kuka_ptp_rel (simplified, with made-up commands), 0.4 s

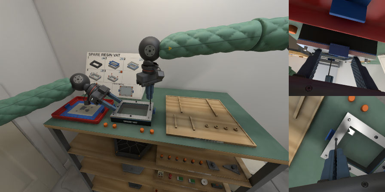R joints 124 41 -106 124 -65 83 -130, 573 -90 119, -1 -1 -100, -48 88 -1, 3. L joints 76 55 -69 119 127 -62 -50, 618 78 55, -23 -79 -56, 96 -28 0, 60. Torso joints 456. Base. Camera 148 -11 379, 85 -11 -51, -13 -99 0

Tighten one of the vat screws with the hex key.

R: PTP_REL {A1 -0.01, A2 0.47, A3 0.01, A4 0.38, A5 -0.12, A6 0.10, A7 -0.03}
R: GRIP(0.0)
